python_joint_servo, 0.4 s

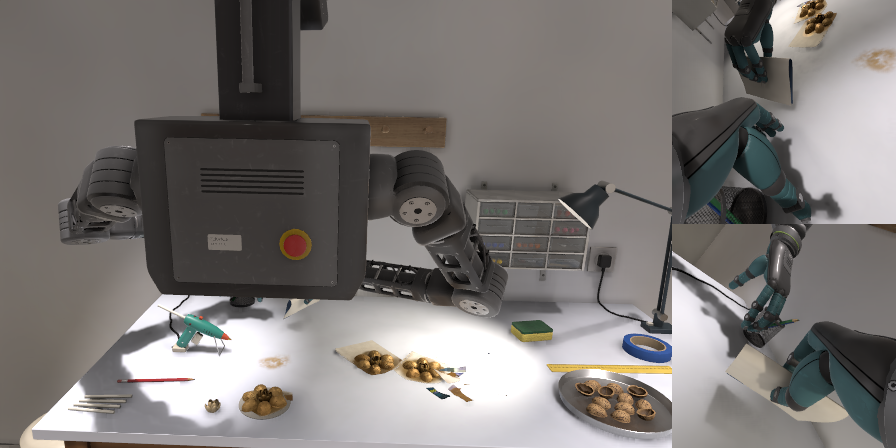R joints 30 36 -65 103 6 -27 29, 529 -7 836, 43 20 -88, 56 70 44, 0, tips 16 31 125, 21 46 124, 4 47 125, -13 48 122. L joints 57 44 -75 85 91 -60 -53, 529 176 834, -1 14 -99, -10 99 14, 96, tips 15 11 123, 21 -104 125, 4 -105 125, -12 -105 122. Torso joints 375. Base. Camera -762 -145 1395, 97 4 -25, 4 -100 2
right.servo_j([0.531, 0.620, -1.129, 1.791, 0.106, -0.479, 0.503])
right.gripper.move(0.000)
right.move_thumb(0.016, 0.031, 0.125)
right.move_index(0.021, 0.046, 0.124)
right.move_middle(0.004, 0.047, 0.125)
right.move_ring(-0.013, 0.048, 0.122)
left.servo_j([0.996, 0.774, -1.314, 1.492, 1.584, -1.043, -0.918])
left.gripper.move(0.096)
left.move_thumb(0.015, 0.011, 0.123)
left.move_index(0.021, -0.104, 0.125)
left.move_middle(0.004, -0.105, 0.125)
left.move_ring(-0.012, -0.105, 0.122)
torso.move(0.375)
base.move(0.000, 0.000, 0.000)

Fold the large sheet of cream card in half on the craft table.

right.servo_j([0.140, 0.411, -0.816, 1.822, -0.456, -0.502, 0.714])
right.move_thumb(0.015, 0.035, 0.124)
right.move_index(0.021, 0.045, 0.124)
right.move_middle(0.005, 0.045, 0.125)
left.servo_j([0.996, 0.774, -1.314, 1.493, 1.583, -1.043, -0.917])
left.move_thumb(0.015, 0.010, 0.124)
left.move_ring(-0.012, -0.104, 0.122)
